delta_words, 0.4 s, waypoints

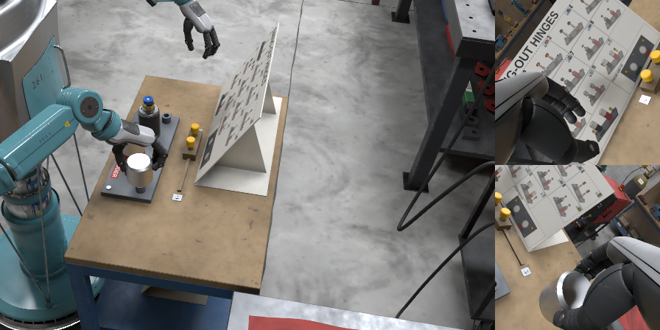R -168 919 904, 0 100 0, 96 0 28, 50, tips 15 14 124, 21 79 125, 4 79 125. L -65 929 1375, 0 100 1, -84 0 54, 38, tips 15 -21 125, 21 -73 126, 4 -73 125. Base. Camera 1123, 6 71 71, 100 -8 0

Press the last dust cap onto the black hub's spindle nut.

R left 10 up 22 away 151 tipaway 0 close 15t503537490i499475494m501486496 L right 0 open 1t500500500i500500500m500500500 B500500500
